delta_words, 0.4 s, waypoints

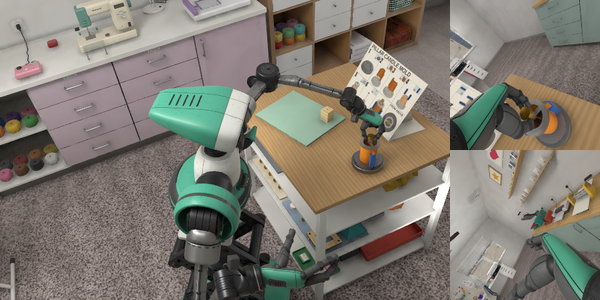R 90 857 573, 67 -9 73, 74 4 -67, 96, tips 15 -12 123, 21 106 124, 4 106 125, -13 107 122, -28 104 102. L 445 1211 1317, -1 100 1, -99 -1 14, 23, tips 16 -27 124, 24 -64 126, 7 -65 125, -10 -40 61, -21 -39 55. Base. Camera 1369, -9 67 74, 99 14 0

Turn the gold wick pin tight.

R near 1 tipaway 0t500500500 L up 1 cw 37 close 14t501485496i498511497m500507498r500499496l500499497 B500500500
